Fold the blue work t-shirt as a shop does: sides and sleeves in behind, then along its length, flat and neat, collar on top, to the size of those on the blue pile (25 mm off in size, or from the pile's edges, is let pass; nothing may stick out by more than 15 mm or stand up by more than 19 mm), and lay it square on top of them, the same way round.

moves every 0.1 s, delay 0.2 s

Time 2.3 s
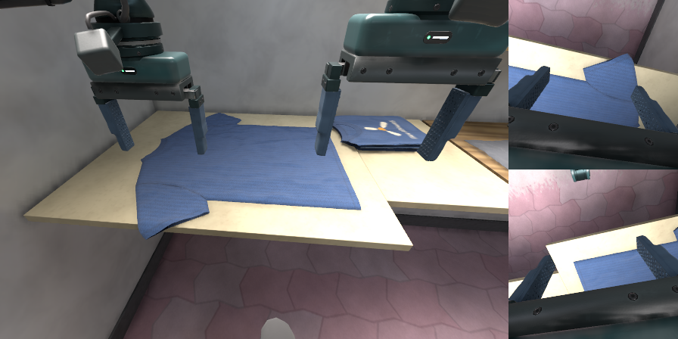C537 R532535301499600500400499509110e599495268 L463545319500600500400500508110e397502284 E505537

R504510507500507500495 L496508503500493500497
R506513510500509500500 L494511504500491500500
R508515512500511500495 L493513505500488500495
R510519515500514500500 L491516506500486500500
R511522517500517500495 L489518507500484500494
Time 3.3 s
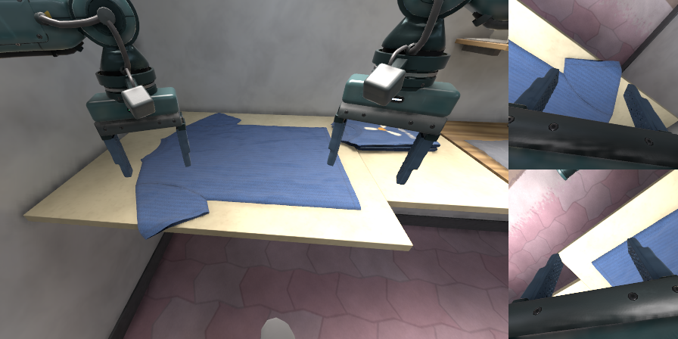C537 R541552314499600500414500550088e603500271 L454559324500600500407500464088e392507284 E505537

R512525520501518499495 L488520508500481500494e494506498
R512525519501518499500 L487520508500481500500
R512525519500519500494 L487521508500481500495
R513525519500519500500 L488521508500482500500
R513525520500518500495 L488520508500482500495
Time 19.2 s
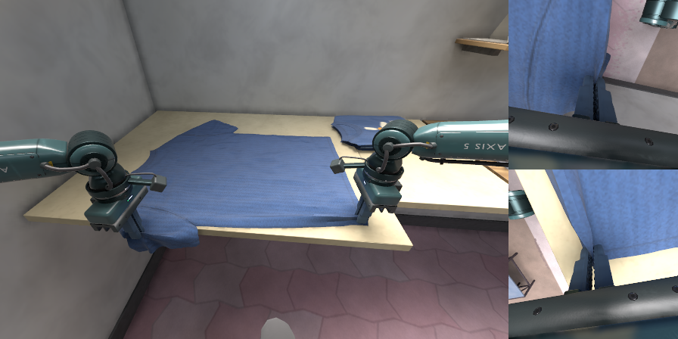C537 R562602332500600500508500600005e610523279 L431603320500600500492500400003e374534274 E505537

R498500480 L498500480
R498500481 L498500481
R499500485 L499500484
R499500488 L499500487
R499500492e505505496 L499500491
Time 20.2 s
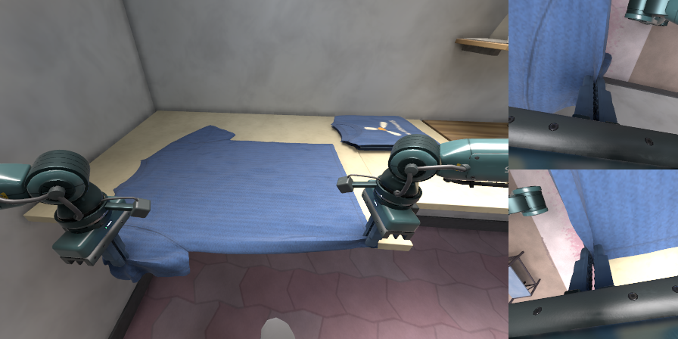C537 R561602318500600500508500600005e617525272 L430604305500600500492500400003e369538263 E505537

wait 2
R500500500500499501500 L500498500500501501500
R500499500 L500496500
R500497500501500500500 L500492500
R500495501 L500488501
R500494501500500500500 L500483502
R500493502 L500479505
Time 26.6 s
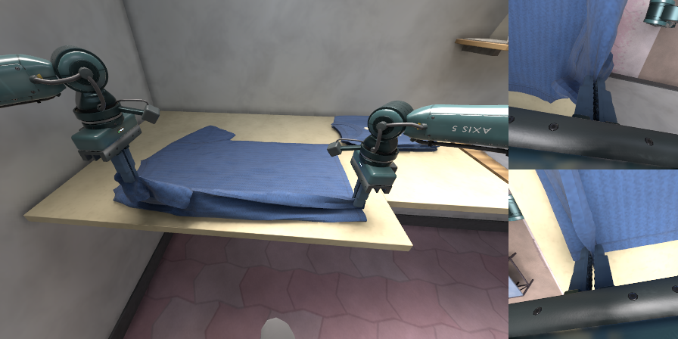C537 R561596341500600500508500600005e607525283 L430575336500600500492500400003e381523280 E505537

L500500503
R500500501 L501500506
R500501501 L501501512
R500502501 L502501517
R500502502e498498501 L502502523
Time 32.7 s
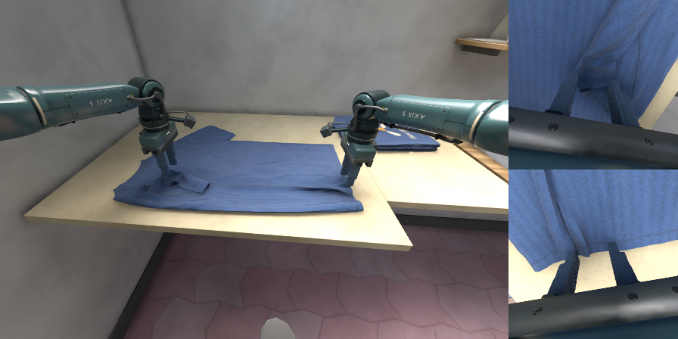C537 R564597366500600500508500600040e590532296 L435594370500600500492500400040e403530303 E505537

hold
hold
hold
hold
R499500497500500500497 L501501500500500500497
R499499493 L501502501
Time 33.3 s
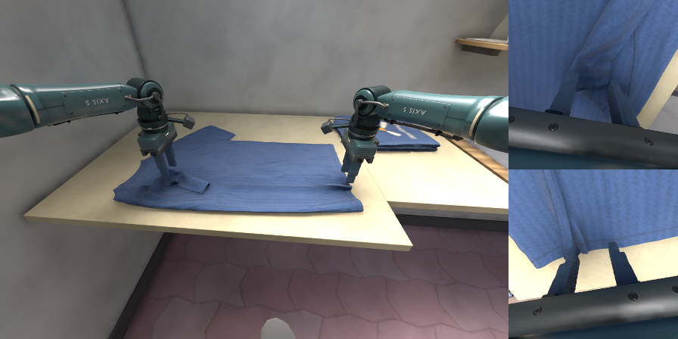C537 R564595367500600500508500600040e590531296 L435593369500600500492500400040e402528302 E505537

R499498488500501500493 L500504501500500500496
R499499483500501500484 L500505502500500500490
R498499481 L500506502
R498500481500500500496e513492490 L501507503500500500494
R498502482e511493491 L501507503
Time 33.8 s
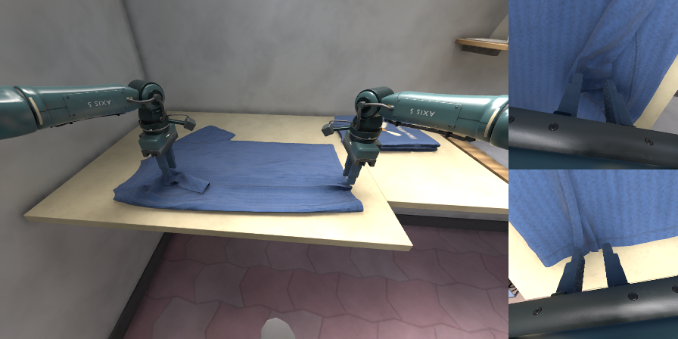C537 R564595362500600500509500600021e594529294 L435595369500600500492500400027e402529303 E505537

R499504482e511495491 L501507503500500500495
R498508483 L501506503
R499511485500500500497 L500506502
R499510489 L500505502
R499507493
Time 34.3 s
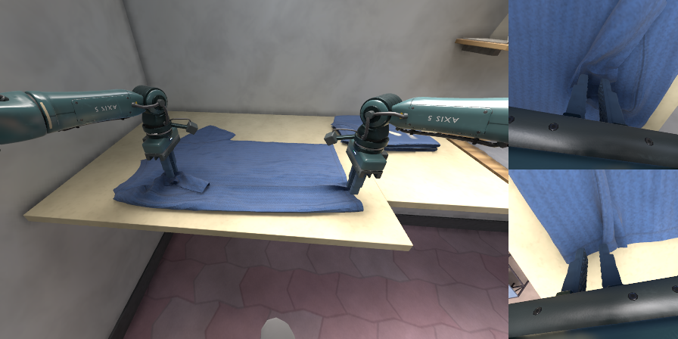C537 R563597352500600500509500600017e601526289 L436598371500600500492500400016e404531304 E505537

L500501501500501500497
L500500500
hold
R500500500
hold
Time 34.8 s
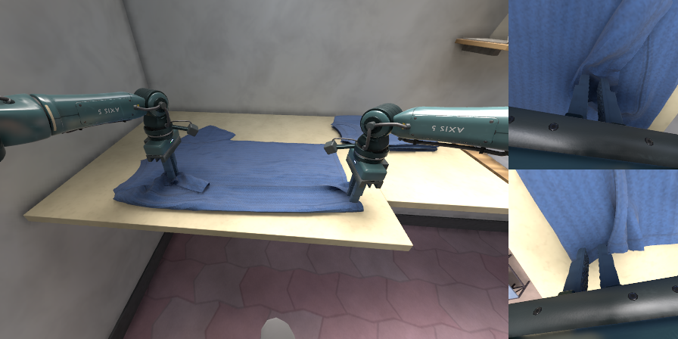C537 R563600349500600500509500600014e603527287 L436600371500600500491500400013e404532304 E505537

L500501500
R500501500
R500502500 L500502500
R500502500
L500501500
R500501500 L500501500
R500502500 L500502500
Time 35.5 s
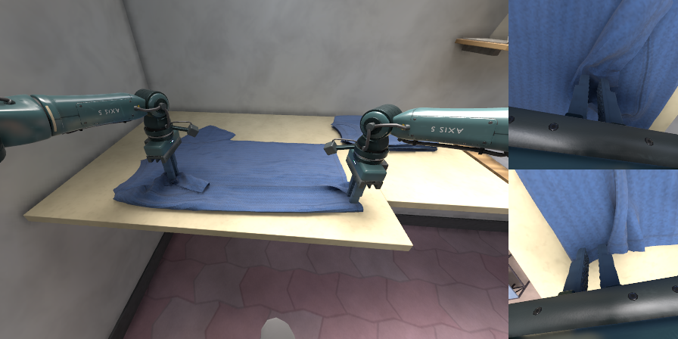C537 R563600349500600500509500600014e602527287 L436600371500600500491500400013e404532304 E505537

L500502500
R500501500 L500502500
R500501500
R500502499 L500502500
R500502498
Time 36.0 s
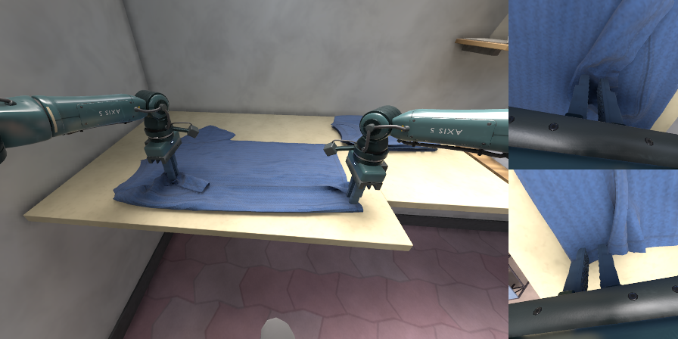C537 R563601349500600500509500600014e603528287 L436601371500600500491500400013e404532304 E505537

R499502495 L500502500
R499501493
R499501492 L500501500
R499501492 L500501500
R499502492 L500502500
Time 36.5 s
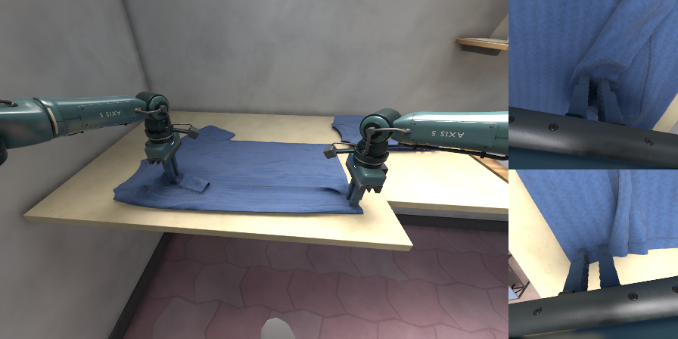C537 R562602347500600500509500600014e604528287 L436602371500600500491500400013e404533305 E505537

R499502492
R499502492 L500501500
R498502492 L500501500
R499502494 L500502500
R499501496
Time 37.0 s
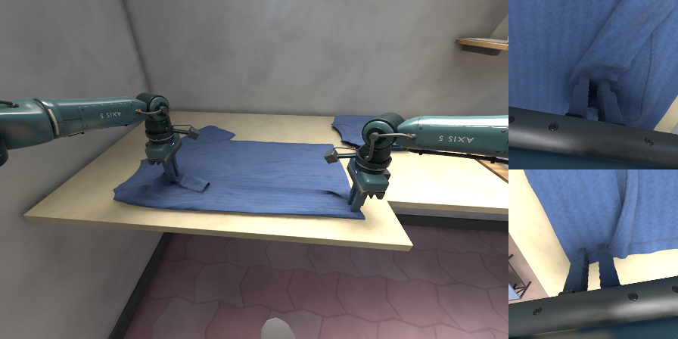C537 R562603343500600500509499600014e606527285 L436602371500600500491500400013e404533305 E505537

L500501500
hold
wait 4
R500499500
R499497500 L500499500
R497496500499499501500 L500497500
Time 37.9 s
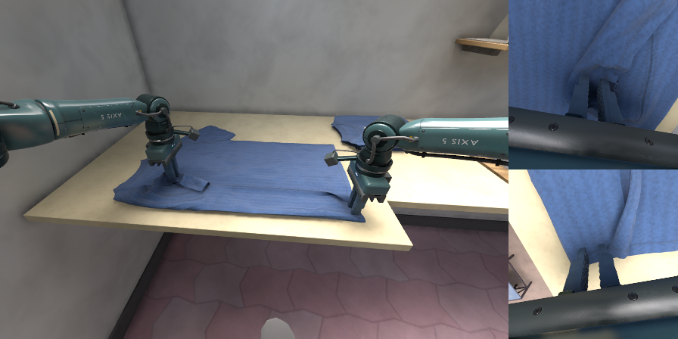C537 R562603341500600500509500600014e606527284 L436603371500600500491500400013e404533305 E505537

R494496501 L500496500
R488497503 L500495500
R483499506 L500494500501499500500
R486500508 L500493500
R493500510 L500492501
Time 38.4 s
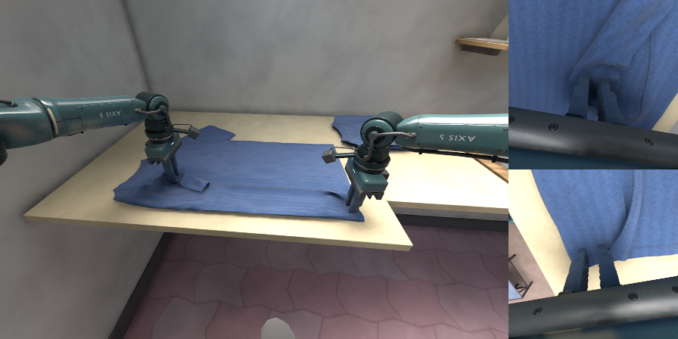C537 R559601342499600499508501600014e605527285 L436602371500600500491500400013e404533304 E505537

R499500515 L500492501
R501500519 L500492500
R502500523 L500493500
R503500525 L500493500500500501504
R503500526 L501493501
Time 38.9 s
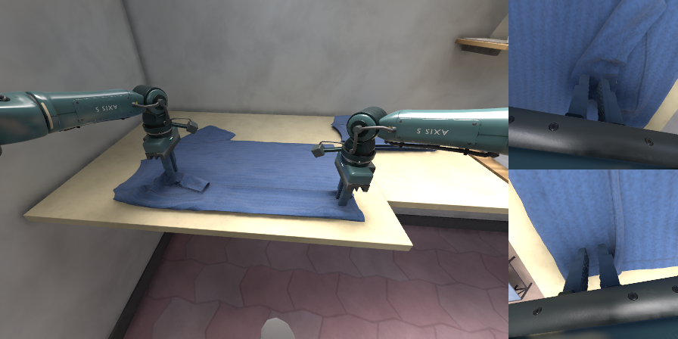C537 R555601348499600499508501600014e599528290 L436597371500600501492501400013e404531304 E505537

R502500525 L501493501500500500504
R502500521 L500492501
R502499517500500499507 L500493502500500500504
R502495515 L501493504
R503490512501500500512 L502493504500500500503
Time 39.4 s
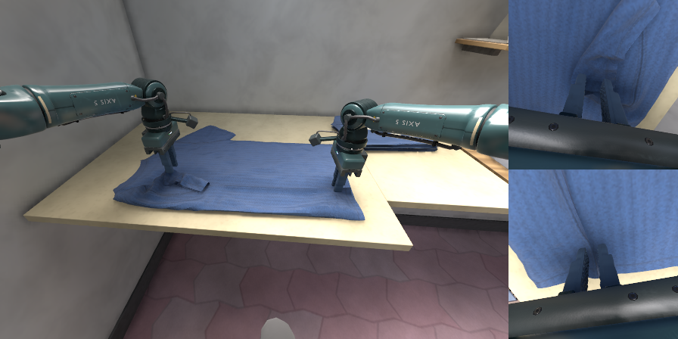C537 R556601361499600499508501600014e591532296 L436594371500600501492501400021e404529304 E505537

R503485509 L502493504
R503482507500500500503 L502494504
R503483505 L501496504
R502486504 L500498503
R502490502 L501498502
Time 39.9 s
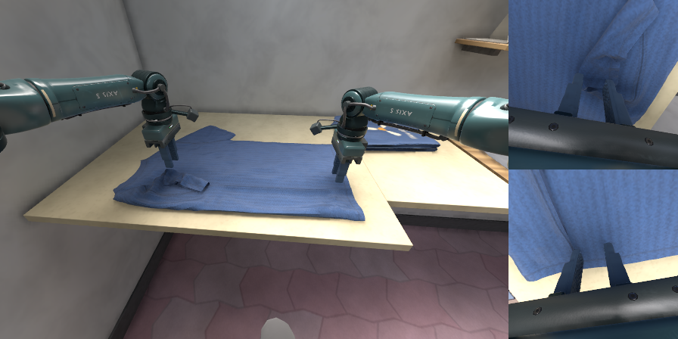C537 R557595367499600499508501600029e586532298 L437590374499600501492501400028e407528305 E505537

R501494501 L501499501500500500503
R501497501
L500500500
hold
hold
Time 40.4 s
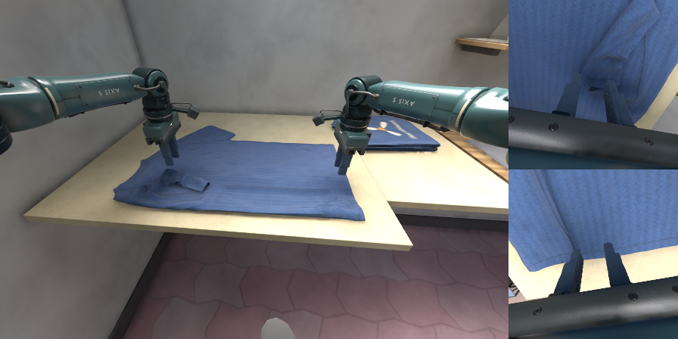C537 R558590368499600499508501600029e585530298 L437589375500600501492501400031e408528305 E505537

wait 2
E502508
E508532
E516562
E523585
E524588
E518569
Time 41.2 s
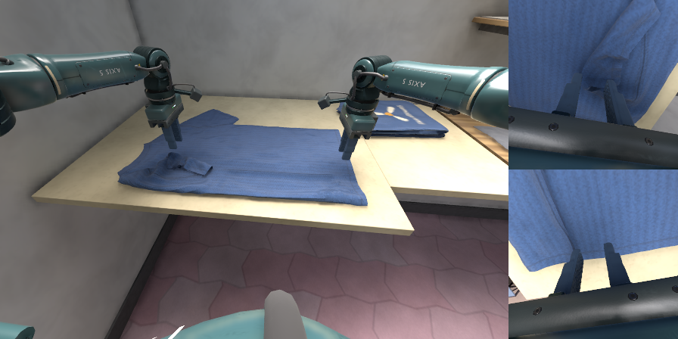C543 R562588367499600499510501599029e587528296 L441587377500600501490501401031e410526309 E507543

hold
hold
hold
hold
hold
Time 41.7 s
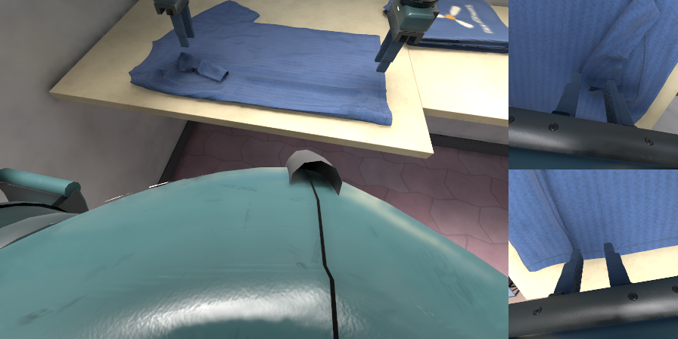C562 R574581365499600499519501598029e592521292 L454580385500600501481501402031e418519320 E512562

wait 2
L500500498
L500500496500500500497
L500500493
L500501490499500500497
L501502486
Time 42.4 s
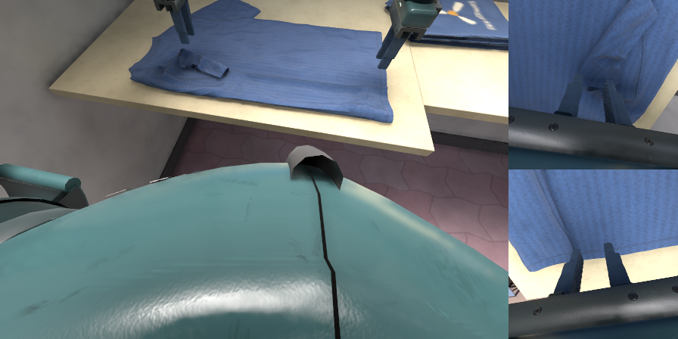C562 R574581365499600499519501598029e593521292 L455580384500600501481501402028e417519320 E512562

L502503483500500500497
L501504481
L501505481499500500496
L501507481
L501508482
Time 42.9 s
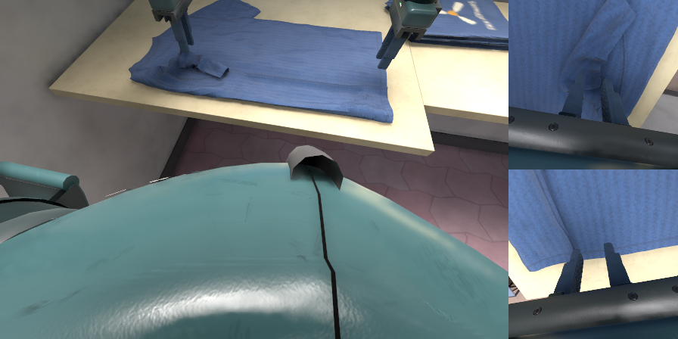C562 R574581365499600499519501598029e593521292 L455581376499600501481500402018e411518317 E512562

L500510483e490498494
L500511484500500499497
L500515486
L500518488
L501518495
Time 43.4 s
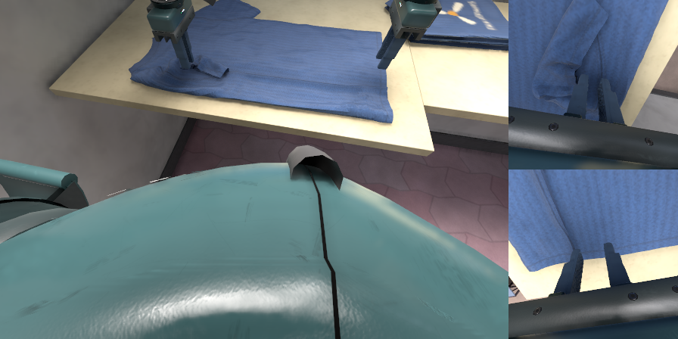C562 R574581365499600499519501598029e593521292 L456587367500600500481500402015e405518314 E512562

L502514503
L504509512
L505503518
L506500520
L505500519
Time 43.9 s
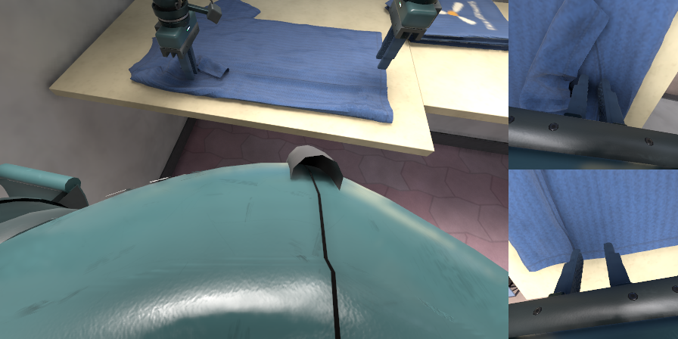C562 R574581365499600499519501598029e593521292 L457594368500600500480500402015e405521315 E512562

L505500518
L504499517
L504499514
L503500511
L501500507
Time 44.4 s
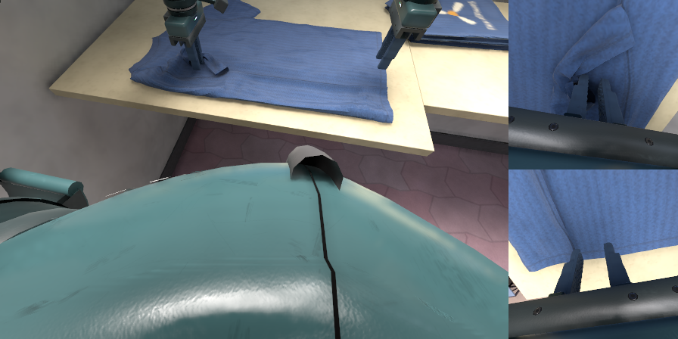C562 R574581365499600499519501598029e593521292 L459594377500600500480500402015e414523319 E512562

L501499505
hold
L500500501
hold
L500500500500500500497
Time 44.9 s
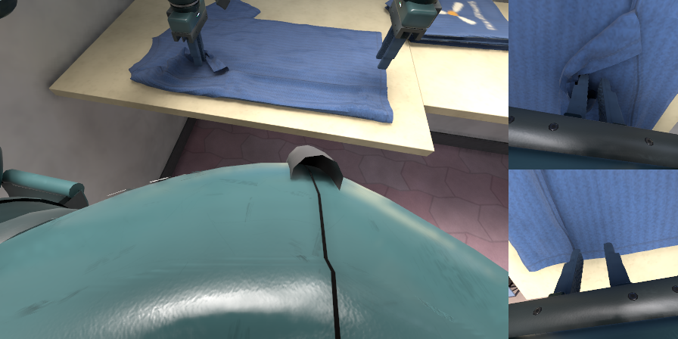C562 R574581365499600499519501598029e593521292 L460593380500600500480500402015e417524321 E512562

L500500500
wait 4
L500500501500500500503
L501500502500500500506
L501500504
L502500506500501500505
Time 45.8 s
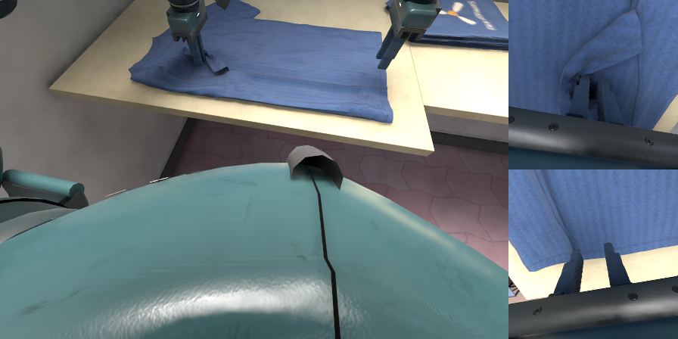C562 R574581365499600499519501598029e593521292 L460594381500600500480500402013e417524321 E512562

L502500507
L502500508500500500504
L502500509
L503500510501500500509
L503499510
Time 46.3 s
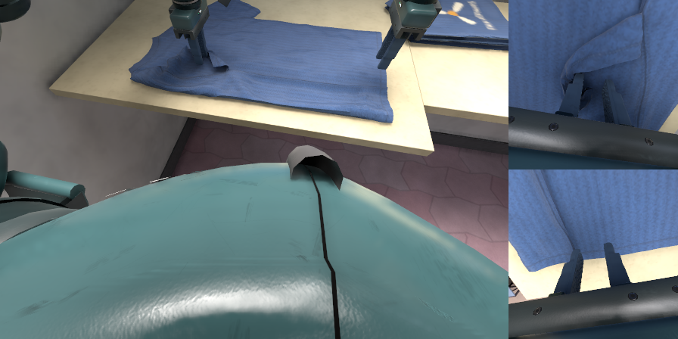C562 R574581365499600499519501598029e593521292 L461593384500600499480500402027e420525322 E512562

L503499510500500500520
L503500509
L503500509500500500529
L502499510
L502499510501500500523
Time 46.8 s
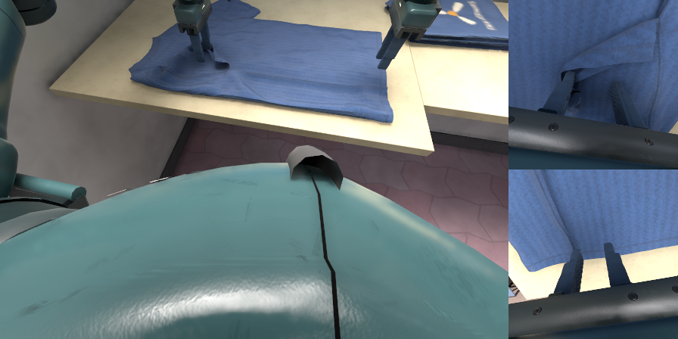C562 R574581365499600499519501598029e593521292 L462593389500600500480500402053e426527324 E512562

L502500508
L502500507500500500510
L502500505
L501500503
hold
